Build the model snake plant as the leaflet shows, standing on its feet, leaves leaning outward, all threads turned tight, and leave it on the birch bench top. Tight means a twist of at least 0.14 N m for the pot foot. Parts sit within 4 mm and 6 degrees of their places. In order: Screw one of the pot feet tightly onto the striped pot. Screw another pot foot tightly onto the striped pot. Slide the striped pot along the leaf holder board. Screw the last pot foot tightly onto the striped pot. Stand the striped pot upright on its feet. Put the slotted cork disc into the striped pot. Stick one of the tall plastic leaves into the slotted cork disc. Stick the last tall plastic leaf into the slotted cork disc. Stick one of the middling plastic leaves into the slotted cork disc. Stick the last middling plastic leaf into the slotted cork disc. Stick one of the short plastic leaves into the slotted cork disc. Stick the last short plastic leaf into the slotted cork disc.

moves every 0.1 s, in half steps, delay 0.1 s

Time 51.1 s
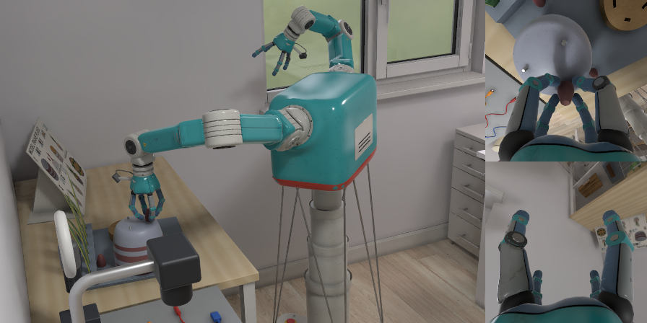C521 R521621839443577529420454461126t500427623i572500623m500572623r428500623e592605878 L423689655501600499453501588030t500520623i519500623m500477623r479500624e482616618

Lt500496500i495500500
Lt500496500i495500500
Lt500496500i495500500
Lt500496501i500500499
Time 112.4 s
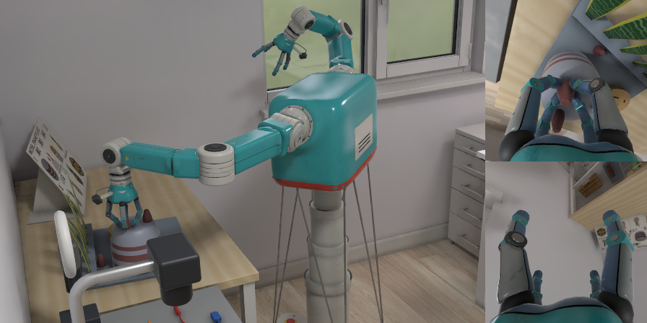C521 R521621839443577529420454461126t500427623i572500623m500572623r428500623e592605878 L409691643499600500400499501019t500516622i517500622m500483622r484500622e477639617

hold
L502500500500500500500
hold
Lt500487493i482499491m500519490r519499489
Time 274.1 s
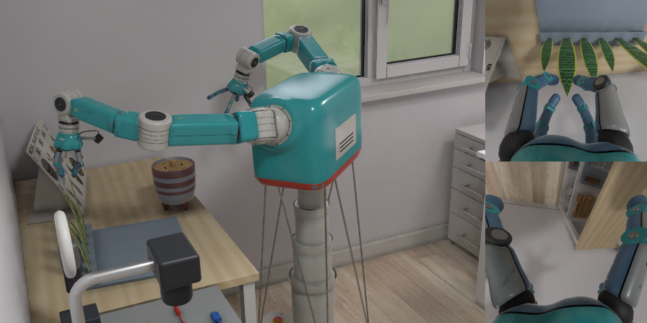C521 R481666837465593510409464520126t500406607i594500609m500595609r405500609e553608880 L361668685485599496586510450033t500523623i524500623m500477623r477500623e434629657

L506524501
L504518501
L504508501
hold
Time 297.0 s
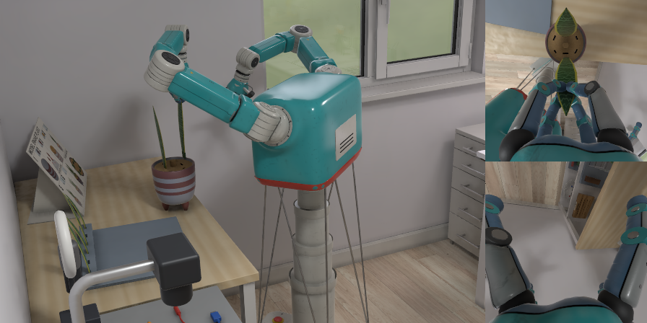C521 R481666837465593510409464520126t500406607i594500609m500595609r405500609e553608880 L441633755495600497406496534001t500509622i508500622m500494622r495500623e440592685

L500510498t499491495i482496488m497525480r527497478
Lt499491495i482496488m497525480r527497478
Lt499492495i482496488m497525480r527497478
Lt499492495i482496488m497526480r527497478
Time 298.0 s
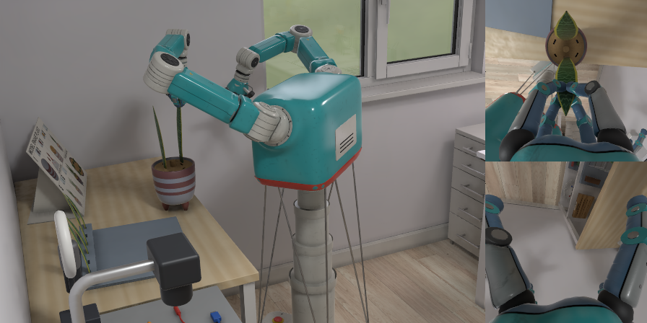C521 R481666837465593510409464520126t500406607i594500609m500595609r405500609e553608880 L441636755494600497406496534001t500509621i508500622m500494622r495500623e440593685

L500508498t499492495i482496488m497525480r527497477
L502508498t499492496i482496488m497525480r528497477
L502508500t499492496i482496488m497525480r528497477
L500498500t499490495i480496486m497527478r529497475
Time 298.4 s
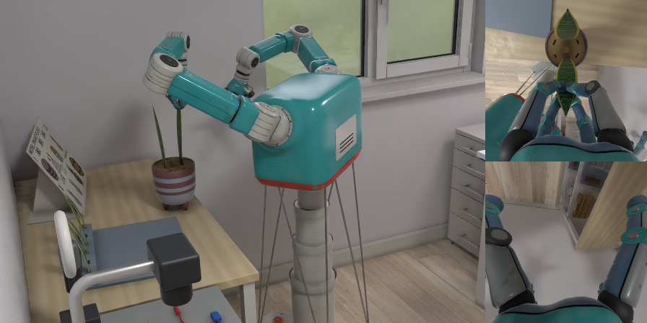C521 R481666837465593510409464520126t500406607i594500609m500595609r405500609e553608880 L441638755494600497406495534001t500509621i508500622m500494622r495500623e439594684

Lt499490494i479496486m497527477r530497474
Lt499490494i479496486m497527477r530497474
L502496498t499490494i479496486m497527477r530497474
Lt499490494i479496486m497527477r530497474
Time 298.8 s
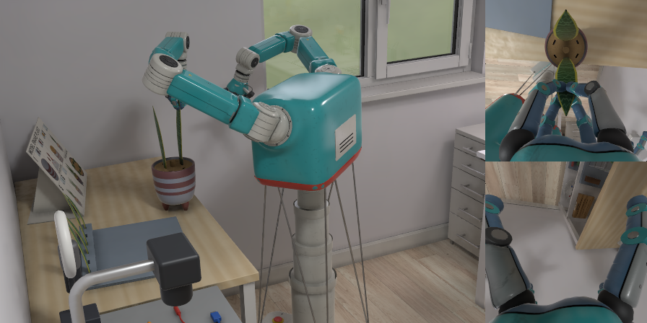C521 R481666837465593510409464520126t500406607i594500609m500595609r405500609e553608880 L440638755494600497406496534001t500509621i508500622m500494622r495500623e439594685

Lt499490494i479496486m497527477r530497474
L502496500t499493496i483496489m496525481r528496477
L506490501t499493496i483496489m496525481r528496477
L508486501t499493496i483496489m496525481r528496477
Lt499492496i481496488m500522484r528497477
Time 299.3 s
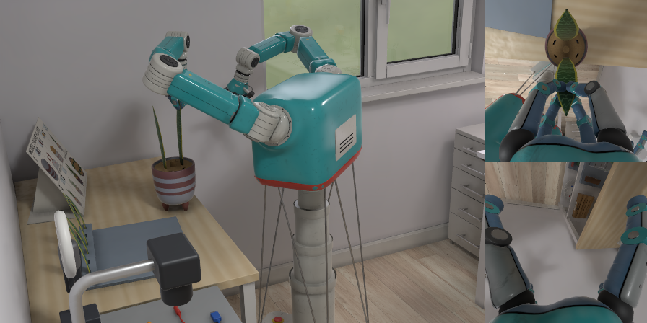C521 R481666837465593510409464520126t500406607i594500609m500595609r405500609e553608880 L441637755494600497406496534001t500509622i508500622m500494622r495500623e440593685

Lt499492496i481496488r528497477
Lt499492496i481496488r528497477
Lt499492496i481496488r528497477
Lt499492496i481496488r528497477
L498500500t499492496i481496488r528497477
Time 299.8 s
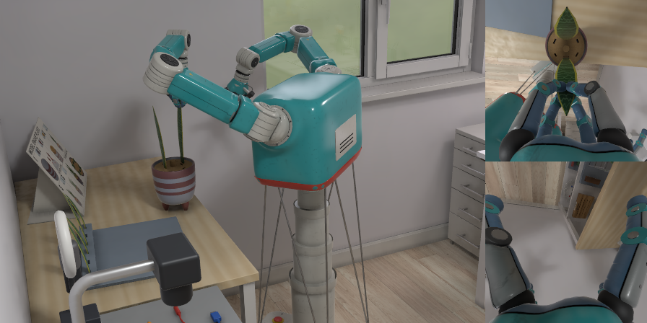C521 R481666837465593510409464520126t500406607i594500609m500595609r405500609e553608880 L441636755494600497406496534001t500509622i508500622m500494622r495500623e440593685

L498504500t499492495i482496487r528497476
L500508498t499492495i482496487r528497476
L500508498t499492496i482496488r528497477
L500508498t498492495i481496487m501525481r529496476
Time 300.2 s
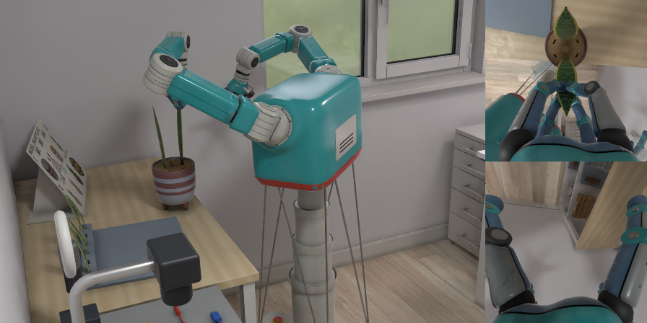C521 R481666837465593510409464520126t500406607i594500609m500595609r405500609e553608880 L441638755494600497406495534001t500509622i508500622m500494622r495500623e439594685

L502496498t498489493i477496484m501528477r532497471
Lt498489493i477496484r531497471
L500498500t498489493i477496484r531497471
Lt498489493i478496484r531497471
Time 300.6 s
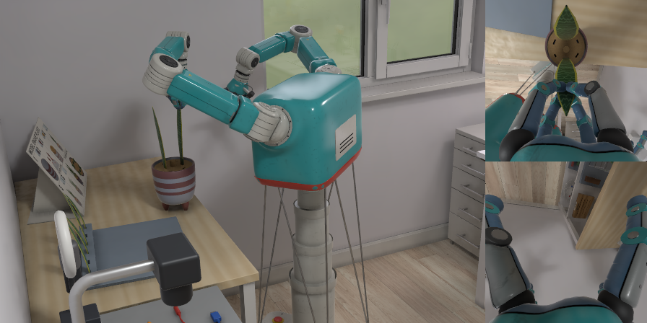C521 R481666837465593510409464520126t500406607i594500609m500595609r405500609e553608880 L441638755494600497406496534001t500508621i508500622m500494622r495500622e439594685

Lt498489493i478496484r531497471
Lt498490494i478496485r531497472
L502494500t498493496i482496489m500524482r528496477
L504488501t498493497i482496489r528496477
L506486501t498493497i482496489r528496477
Lt498493496i482496489m500523484r528497476
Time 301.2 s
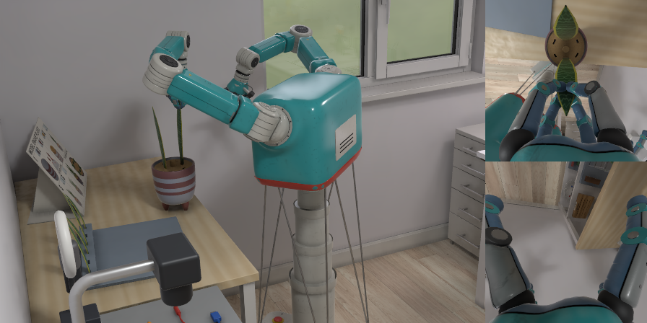C521 R481666837465593510409464520126t500406607i594500609m500595609r405500609e553608880 L441636755494600497406496534002t500509622i508500622m500494622r495500623e440594685

Lt498493495i482496488r528497476
Lt498493495i482496488r528497476
Lt498493496i482496489m500523483r528497476
L500498500t498493496i482496489r528497476
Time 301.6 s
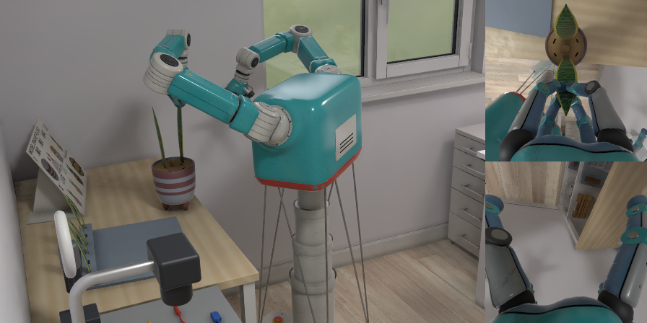C521 R481666837465593510409464520126t500406607i594500609m500595609r405500609e553608880 L441636755494600497406496534002t500509621i508500622m500494622r495500623e440593685

L498502500t498493496i483496489r528497476
L498504500t498493496i483496489r528497476
L500506500t498493496i483496489r528497476
L500508500t498493496i483496489r528497476
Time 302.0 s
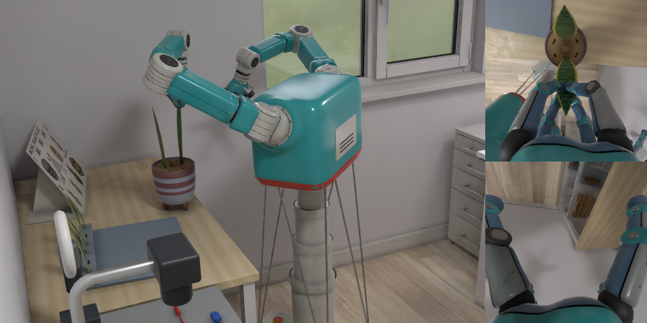C521 R481666837465593510409464520126t500406607i594500609m500595609r405500609e553608880 L440637755494600497406496534002t500509621i508500622m500494622r495500623e439594685

L502510500t498493496i483496489r528497476
L502496498t498492496i481496488m500524482r530497474
L500496498t498490495i479496486m501526479r531497473
Lt498491495i480496486m500525480r531497472
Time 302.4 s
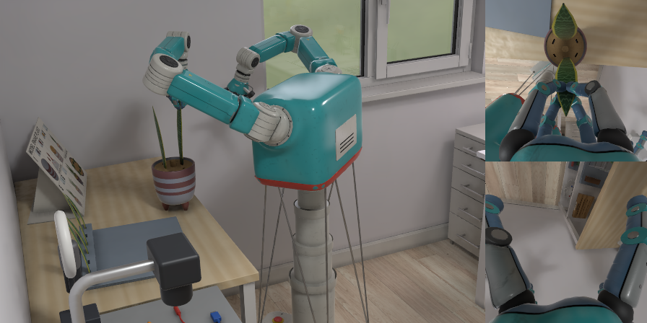C521 R481666837465593510409464520126t500406607i594500609m500595609r405500609e553608880 L441637755494600497406496534002t500509621i508500622m500494622r495500623e439594685

Lt498491495i480496486r531497472
Lt498491495i480496486r531497472
Lt498491495i480496486r531497472
Lt498493496i483496489m500523484r528497476
L504492501t498493496i483496489r528497476
L506486501t498493496i483496489r528497476
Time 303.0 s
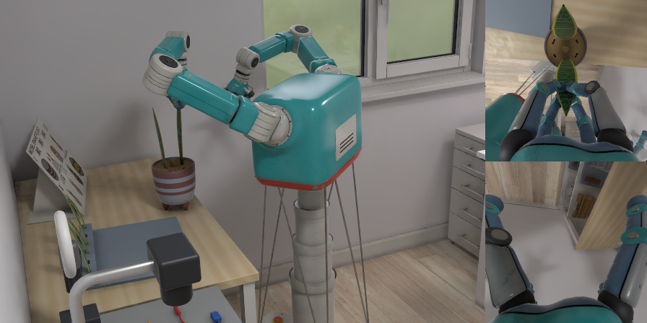C521 R481666837465593510409464520126t500406607i594500609m500595609r405500609e553608880 L440637755494600497406496534002t500509622i508500622m500494622r495500623e439594685

Lt498493496i483496489m500523483r529497476
Lt498493496i483496489r529497476
Lt498493496i483496489r529497476
Lt498493496i483496489r529497475
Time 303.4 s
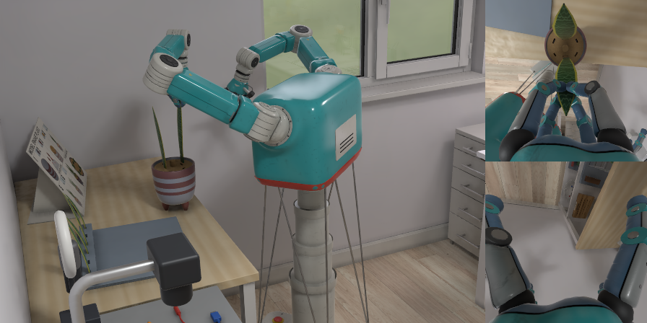C521 R481666837465593510409464520126t500406607i594500609m500595609r405500609e553608880 L441636756494600497406496534002t500509622i508500622m500494622r495500623e439594686

Lt498493496i483496489r529497475
L502496496t498493496i483496489r529497475
L501496492t498493496i483496489r529497475
Lt498493496i483496489r529497475
Lt498493496i483496489r529497475
Lt498493496i483496489r529497475
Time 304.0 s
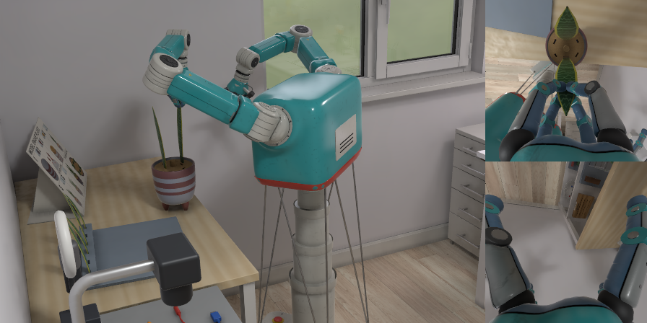C521 R481666837465593510409464520126t500406607i594500609m500595609r405500609e553608880 L441636755494600497406496534002t500509622i508500622m500494622r495500623e439594685

Lt498493496i483496489r529497475
Lt498493496i483496489r529497475
L501500496t498493496i483496489r529497475
L501504496t498493496i483496489r529497475
L501506496t498493496i483496489r529497475
L500508498t498493496i483496489r529497475
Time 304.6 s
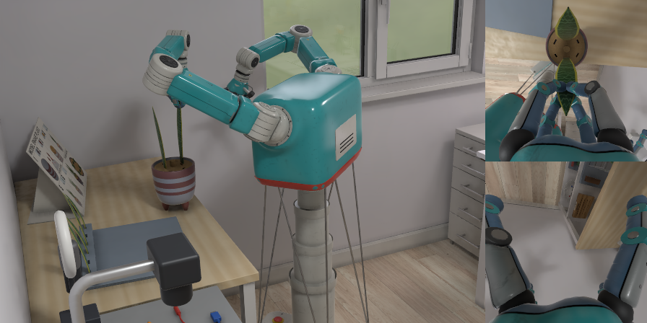C521 R481666837465593510409464520126t500406607i594500609m500595609r405500609e553608880 L441637754494600497406496534002t500509622i508500622m500494622r495500623e439594684

L500508498t498493496i483496489r529497475
L502498498t498491495i481496488m500525481r531497473
Lt498489493i479496485m500527478r532497470
L500498500t498489493i479496485r532497470
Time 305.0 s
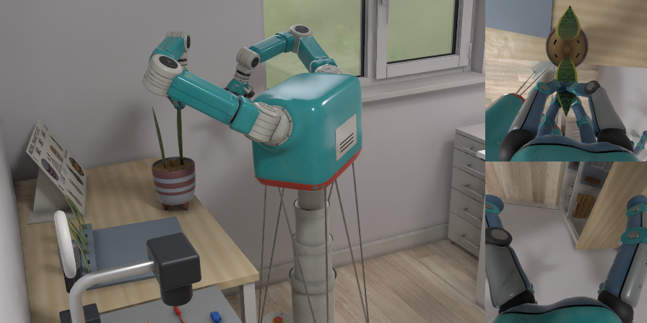C521 R481666837465593510409464520126t500406607i594500609m500595609r405500609e553608880 L441638754494600497406496534001t500509621i508500622m500494622r495500623e439595684

Lt498489494i479496485m500527479r532497470
Lt498489494i478496485m501527478r532497470
Lt498489494i479496485m501527478r532497470
Lt498491494i480496486m501526479r531497472
L504494501t498493496i483496490m501523483r529496476
L506488501t498493496i483496490m501524482r529496476
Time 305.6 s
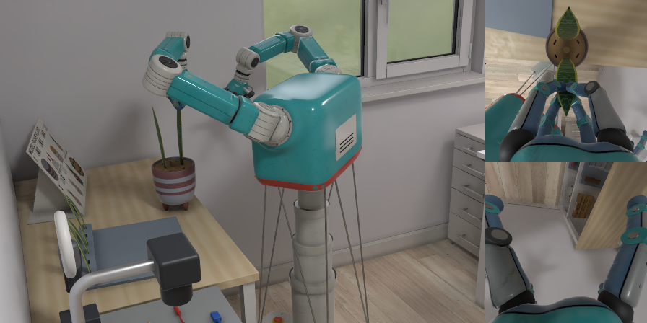C521 R481666837465593510409464520126t500406607i594500609m500595609r405500609e553608880 L441637754494600497406496534001t500509621i508500622m500494622r495500623e439595684

L506488501t498493496i483496489m500523483r529497475
Lt498493496i483496489r529497475
L502496498t498493496i483496489r529497475
Lt498493496i483496489r529497475
Lt498493496i483496489r529497475
L500498500t498493496i483496489r529497475
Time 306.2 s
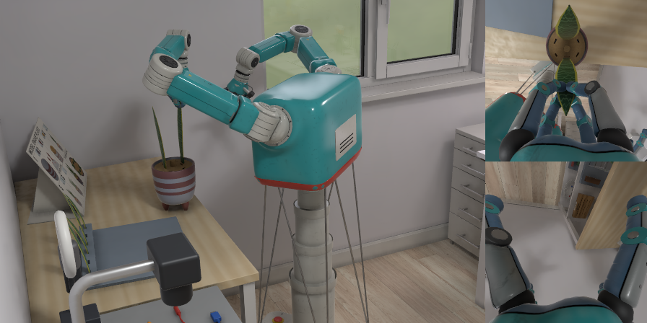C521 R481666837465593510409464520126t500406607i594500609m500595609r405500609e553608880 L441636754494600497406496534002t500509622i508500622m500494622r495500623e439594685

L496500501t498493496i483496489r529497475
L496504501t498493496i483496490r529497475
L500508500t498493496i483496490r529497475
L502510498t498492496i483496490r529497475
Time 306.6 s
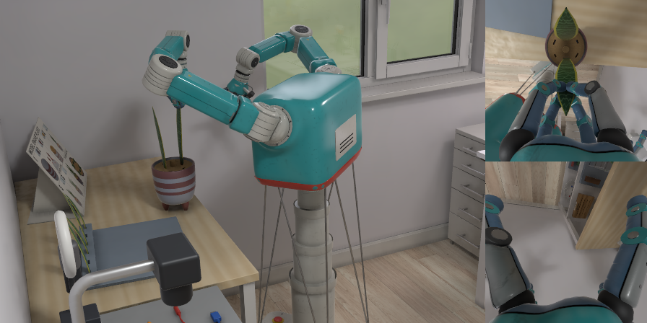C521 R481666837465593510409464520126t500406607i594500609m500595609r405500609e553608880 L440637755494600497406496534002t500509622i508500622m500494622r495500623e439595685

L502508498t498492495i483496488r530497474
L500496498t498489494i479496486m500527479r532497470
Lt498489494i479496486r532497470
L500498500t498489494i479496486r532497470
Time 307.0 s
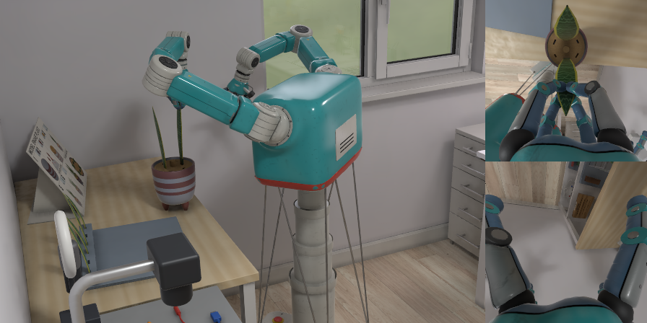C521 R481666837465593510409464520126t500406607i594500609m500595609r405500609e553608880 L440637755494600497406496534001t500509622i508500622m500494622r495500623e439595685

Lt498490494i479496486r532497470
Lt498490494i479496486r532497470
Lt498490494i479496486r532497470
L502494498t498493496i484496490m500523483r529497475
L506490501t498493496i484496490r529497475
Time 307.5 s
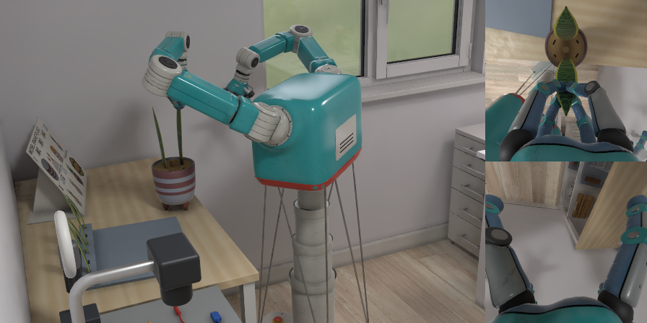C521 R481666837465593510409464520126t500406607i594500609m500595609r405500609e553608880 L440637755494600497406496534001t500509622i508500622m500494622r495500623e439595685

L506488501t498493496i484496490r529497475
L504490501t498492496i484496490r529497475
Lt498492496i484496490r529497475
Lt498492496i484496490r529497475
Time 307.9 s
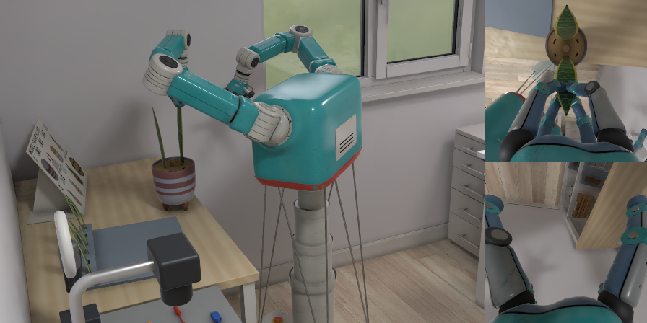C521 R481666837465593510409464520126t500406607i594500609m500595609r405500609e553608880 L441636755494600497406496534002t500509622i508500622m500494622r495500623e439594685

Lt498492495i484496490r529497475
L500500498t498492495i484496490r529497475
L498502498t498492495i484496490r529497475
L496504498t498492496i484496490r529497475
L498506498t498492496i484496490r529497475
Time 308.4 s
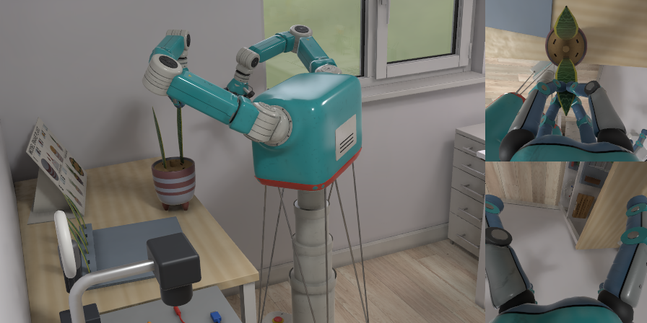C521 R481666837465593510409464520126t500406607i594500609m500595609r405500609e553608880 L441637755494600497406496534001t500509622i508500622m500494622r495500623e439595685

L502508498t498492496i484496490r529497475
L502508498t498492495i484496490r529497475
L500496498t498489493i480496486m500526479r532497470
L500496498t498489493i479496486m500527479r532497470
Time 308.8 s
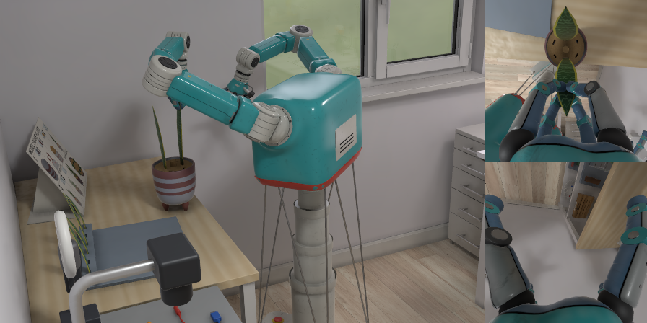C521 R481666837465593510409464520126t500406607i594500609m500595609r405500609e553608880 L441638755494600497406495534001t500509622i508500622m500494622r495500623e439595685

Lt498489493i479496486r532497469
Lt498489493i479496486r532497469
Lt498490493i479496486r532497469
Lt498490494i479496486r532497470
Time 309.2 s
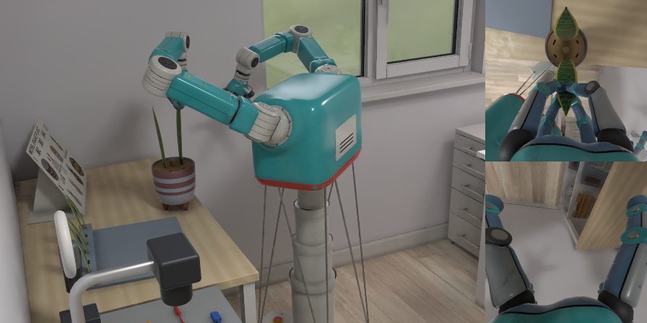C521 R481666837465593510409464520126t500406607i594500609m500595609r405500609e553608880 L440638755494600497406496534001t500509621i508500622m500494622r495500622e439595685

L502496500t498493496i484496490m500523483r529497475
L504490501t498493496i484496490r529497475
L506486501t498493496i484496490r529497475
Lt498492496i484496490r529497475
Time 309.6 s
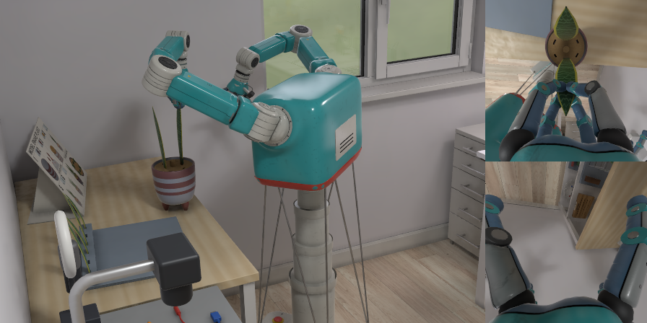C521 R481666837465593510409464520126t500406607i594500609m500595609r405500609e553608880 L441636755494600497406496534002t500509621i508500622m500494622r495500622e439595685

Lt498492496i484496490r529497475
Lt498492496i484496491r529497475
Lt498492495i484496490r529497474
Lt498492495i484496490r529497474
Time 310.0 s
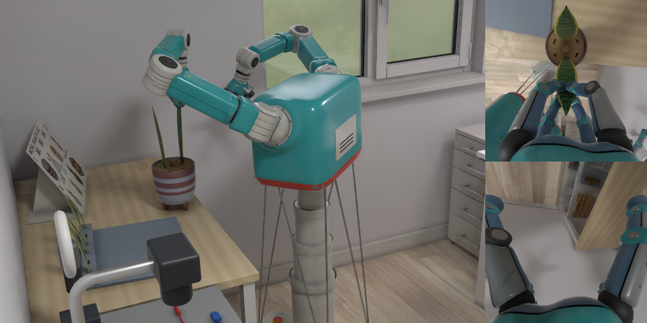C521 R481666837465593510409464520126t500406607i594500609m500595609r405500609e553608880 L441636755494600497406496534002t500509622i508500622m500494622r495500622e439595685

L504500499t498492496i484496490r529497475
L504504497t498492496i484496490r529497475
L502508496t498492496i484496490r529497475
L500508498t498492495i484496490r529497474
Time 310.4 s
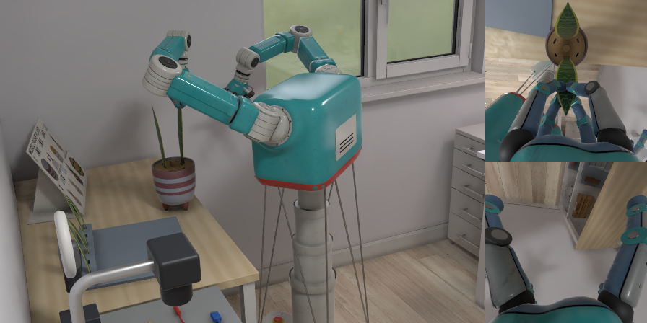C521 R481666837465593510409464520126t500406607i594500609m500595609r405500609e553608880 L441637755494600497406496534002t500509622i508500622m500494622r495500622e439595685

L502508498t498492495i484496490r529497474
L502496498t498490493i481496487m500525480r531497471
L500496498t498490494i481496487r531497471
Lt498490494i481496487r531497471
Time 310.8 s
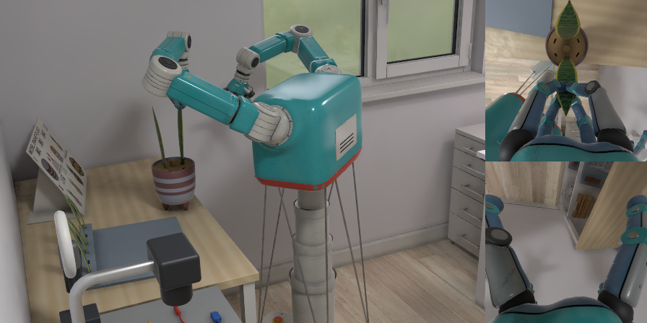C521 R481666837465593510409464520126t500406607i594500609m500595609r405500609e553608880 L441637755494600497406496534001t500509621i508500622m500494622r495500622e438595685

Lt498490494i481496487r531497471
Lt498490494i481496487r531497471
Lt498490494i481496487r531497471
L500496500t498493496i484496491m500523484r529497475
L500494498t498493496i484496491r529497475
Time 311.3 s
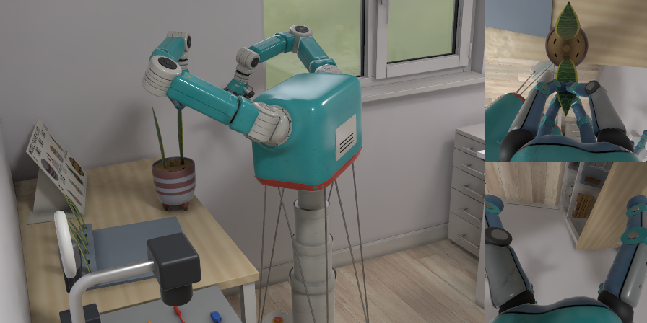C521 R481666837465593510409464520126t500406607i594500609m500595609r405500609e553608880 L441637755494600497406496534001t500509621i508500622m500494622r495500622e438595685

L501492496500502500500t498492496i484496491r529497475
L499494496500506500500t498492496i484496490m500523483r529497475
L497496496500506500500t498492496i484496490r529497475
Lt498492496i484496490r529497475
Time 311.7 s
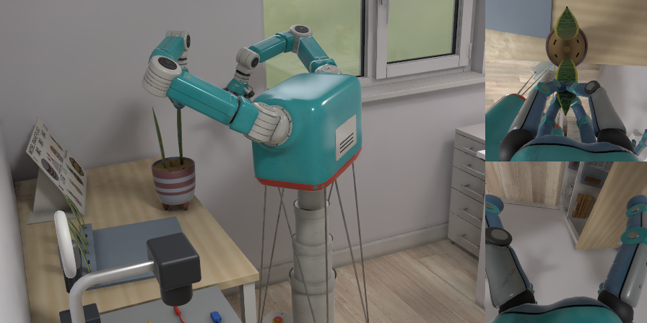C521 R481666837465593510409464520126t500406607i594500609m500595609r405500609e553608880 L440637754494600497407496537002t500509622i508500622m500494622r495500622e438596684

Lt498492496i484496490r529497475
Lt498492495i484496490r529497475
Lt498492495i484496490r529497475
Lt498492495i484496490r529497475
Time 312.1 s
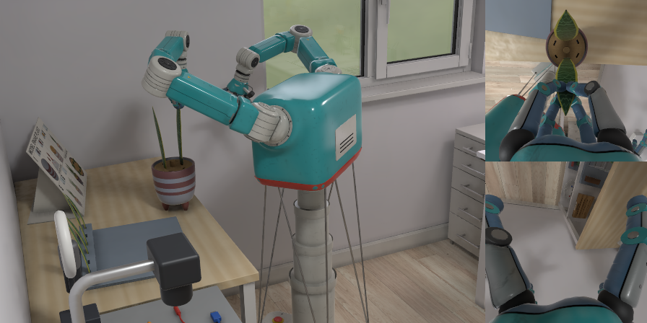C521 R481666837465593510409464520126t500406607i594500609m500595609r405500609e553608880 L440637754494600497407496537002t500509622i508500622m500494622r495500622e438596684

Lt498492496i484496490r529497475
L502500498t498492496i484496490r529497475
L500504498t498492496i484496490r529497475
L500508498t498492495i484496490r529497475
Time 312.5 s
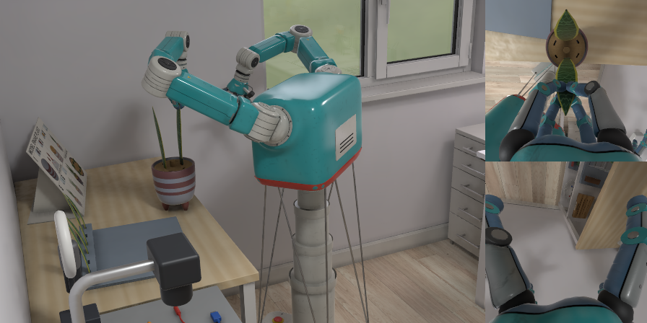C521 R481666837465593510409464520126t500406607i594500609m500595609r405500609e553608880 L440637754494600497407496537002t500509622i508500622m500494622r495500622e438596684

L500508498t498492495i484496490r529497475
L502508500t498492495i484496490r529497475
L502508500t498492495i484496490r529497475
L502510498t498492496i484496490r529497475
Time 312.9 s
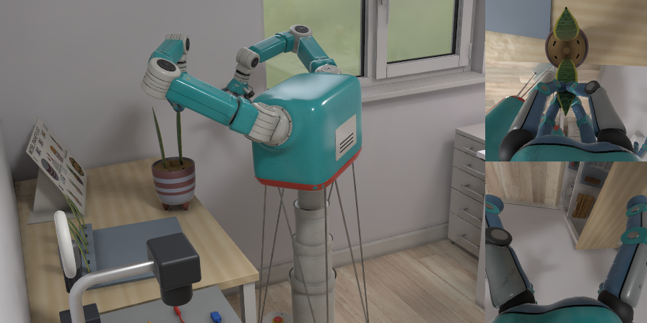C521 R481666837465593510409464520126t500406607i594500609m500595609r405500609e553608880 L440640754494600497407496537002t500509622i508500622m500494622r495500622e438597684

L502510498t498492496i484496490r529497475
L502508498t498492496i484496490r529497475
L502508500t498492495i484496490r529497475
L500508500t498492495i484496490r529497475
